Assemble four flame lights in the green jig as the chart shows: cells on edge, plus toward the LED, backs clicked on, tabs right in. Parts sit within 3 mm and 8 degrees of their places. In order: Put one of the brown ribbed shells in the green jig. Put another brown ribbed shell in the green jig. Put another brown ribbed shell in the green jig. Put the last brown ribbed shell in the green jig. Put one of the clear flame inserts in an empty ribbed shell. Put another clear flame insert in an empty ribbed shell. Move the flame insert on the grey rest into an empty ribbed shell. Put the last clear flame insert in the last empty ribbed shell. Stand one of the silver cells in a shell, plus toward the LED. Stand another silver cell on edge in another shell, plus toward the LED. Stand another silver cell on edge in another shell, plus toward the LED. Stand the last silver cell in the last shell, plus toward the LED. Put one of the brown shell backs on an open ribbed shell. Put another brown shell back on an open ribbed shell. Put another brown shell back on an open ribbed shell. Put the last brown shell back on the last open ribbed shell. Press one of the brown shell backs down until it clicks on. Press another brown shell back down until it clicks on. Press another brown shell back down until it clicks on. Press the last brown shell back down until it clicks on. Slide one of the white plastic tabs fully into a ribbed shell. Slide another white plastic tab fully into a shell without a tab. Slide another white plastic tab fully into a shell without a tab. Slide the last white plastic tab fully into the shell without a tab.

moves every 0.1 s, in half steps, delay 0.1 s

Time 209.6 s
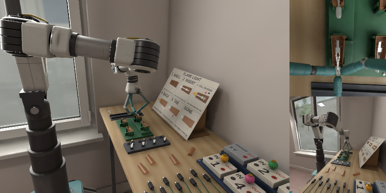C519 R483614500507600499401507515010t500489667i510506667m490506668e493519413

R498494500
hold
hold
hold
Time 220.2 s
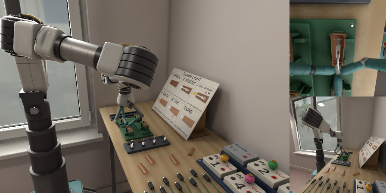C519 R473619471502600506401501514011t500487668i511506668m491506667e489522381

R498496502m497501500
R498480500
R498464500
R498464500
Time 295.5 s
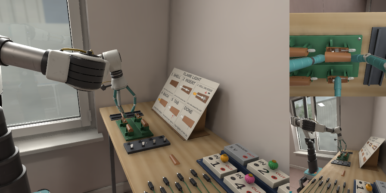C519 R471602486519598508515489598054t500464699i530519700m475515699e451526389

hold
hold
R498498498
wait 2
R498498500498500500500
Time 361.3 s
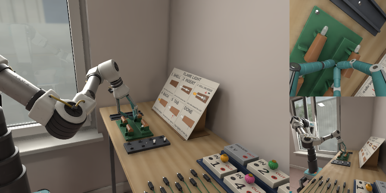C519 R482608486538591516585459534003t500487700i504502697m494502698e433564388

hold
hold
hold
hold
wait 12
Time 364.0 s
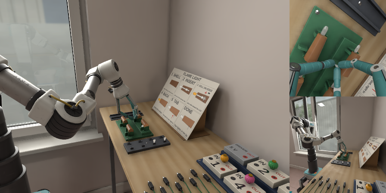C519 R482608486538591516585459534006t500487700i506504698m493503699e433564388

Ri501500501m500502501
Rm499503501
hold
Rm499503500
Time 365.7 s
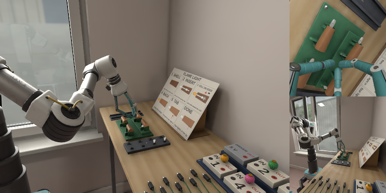C519 R480602479538591516585459534008t500487700i507505699m492505699e433563383

Rt500498500e506494497
hold
hold
hold
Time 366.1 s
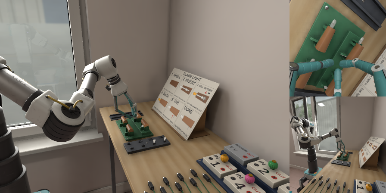C519 R480602479538591515585459534012t500484699i509506699m490506699e434562383

hold
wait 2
R492506517
R486516530500500498500
R488524532499500496500
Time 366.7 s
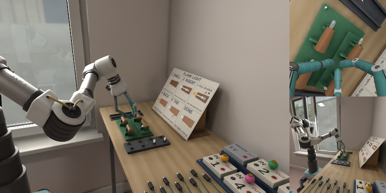C519 R479603481538591516585459534013t500484699i509506699m490506699e434562383

R495526523
R504522512
R507516505
R504508503
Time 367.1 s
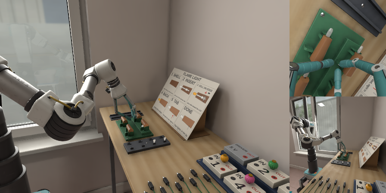C519 R479607484540591515584458534013t500484699i509506699m490506699e433564387

R500502502
hold
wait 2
Rt500502500i496498498m504498498
hold
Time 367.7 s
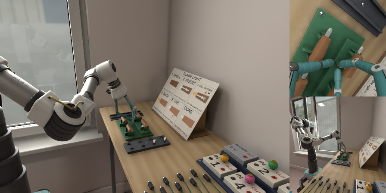C519 R480608485540591515584458534012t500484699i509505699m490506699e432565387

Rt500502500i496498498m504498498
Ri497498499m503498499
hold
hold
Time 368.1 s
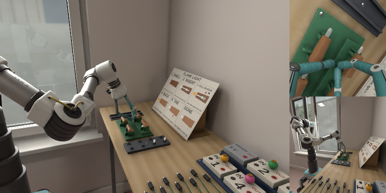C519 R480608485540591515584458534005t500487699i505503697m494503697e433565387

Rm503499499
Ri497499500
Ri497500500
Ri496500499m504500499
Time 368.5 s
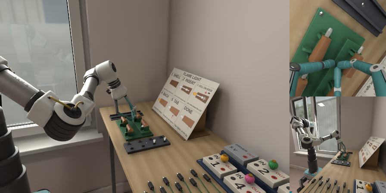C519 R480608485540591515584458534004t500487699i505502698m494503697e433565387

Ri495500498
hold
hold
R498498502500502500500
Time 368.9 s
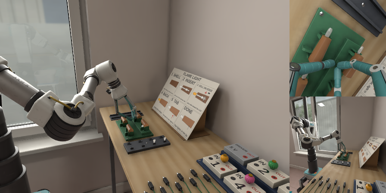C519 R480608485540591515584458534004t500487699i504503697m494503697e433565387

R496498503500506500500
R496498503500508500500
R497498504500508500500
R497498504500508500500
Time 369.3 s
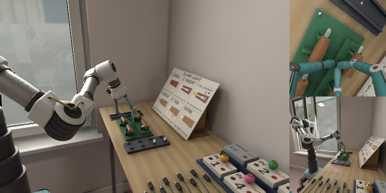C519 R480608485540591514585458531004t500487699i504503697m494503697e432565388

R497498504500508500500
R498498502500510500500
R498498502500510500500
R498498502500508500500
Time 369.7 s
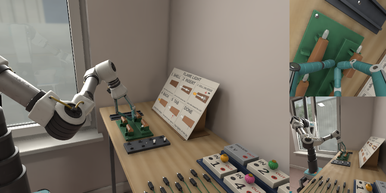C519 R480608485540591512587458527004t500487699i504503697m494503697e432565390

R499498504500506500500
R501498504
R503498504500502498500
R503498504
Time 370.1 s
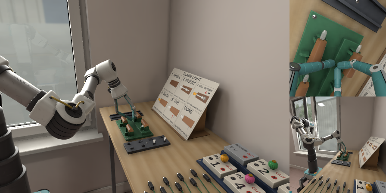C519 R480608485541591511588458524004t500487699i504503697m494503697e432566391

hold
R500498502
hold
hold
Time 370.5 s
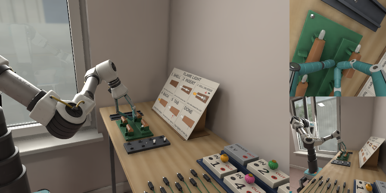C519 R480608486541590511587457523004t500487699i504502697m494503697e432566392

R496498499
R492498499500502500500
R492498499500504500500
R492498501500506500500
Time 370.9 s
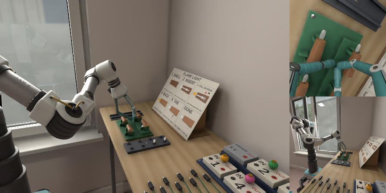C519 R480608485541590510588457523004t500487699i504503697m494503697e431566392

R496498503500506500500
R498498502500506500500
R498498502500508500500
R498498502500508500500
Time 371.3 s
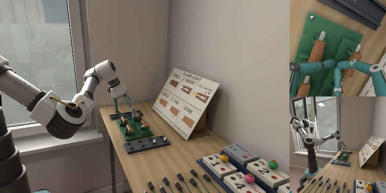C519 R480608485542590509588457520004t500487699i504503697m494503697e431566393

hold
hold
hold
hold
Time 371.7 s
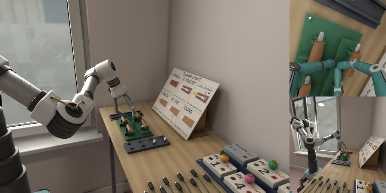C519 R480608485542591508589458517004t500487699i504503697m494503697e431567394

R500498502
R502498502
R504498501
R502498502
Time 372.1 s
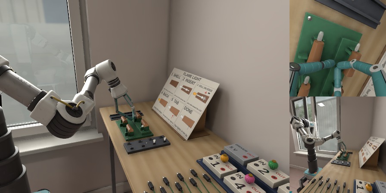C519 R480609485542591508589458517004t500487699i504502697m494503697e431567394

hold
hold
R502498502
R504498503
hold
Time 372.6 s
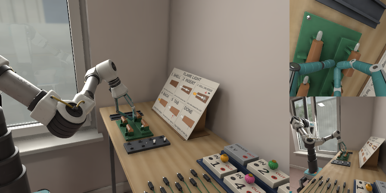C519 R481608486542591508589458517003t500487699i504501697m494502697e431566394

hold
hold
R500498500500498500500
R500498500502496500500
hold
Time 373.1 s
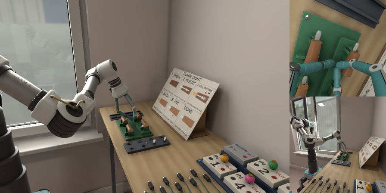C519 R481608486542591508589458517003t500487699i504501696m494502697e431566394

R500500500502496500500
R500498500502496500500
R502498500502494502500
hold
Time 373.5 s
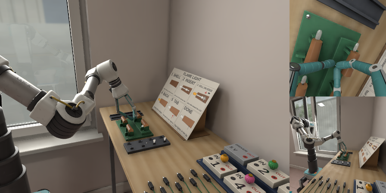C519 R481608486541590510588457519003t500487699i504500696m494502697e431566393

R502498500502496500500
R502498500502496500500
R500500500502494500500
R500498500504494499500
